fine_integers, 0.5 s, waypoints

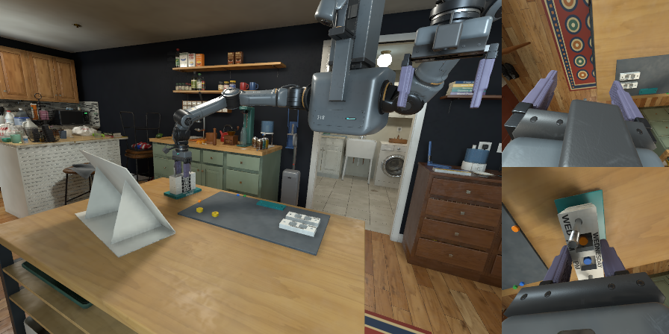R 485 -611 110, 0 0 -100, 18 -98 0, 50. L 542 374 470, 0 0 -100, 0 -100 0, 94. Base. Camera 1086 425 432, -72 -66 -23, -68 73 5
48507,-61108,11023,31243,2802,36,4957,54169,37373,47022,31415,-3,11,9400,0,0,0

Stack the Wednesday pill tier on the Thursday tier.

48527,-61108,10923,31226,2806,35,6156,54166,37382,47018,31413,-3,10,9400,-1,1,0
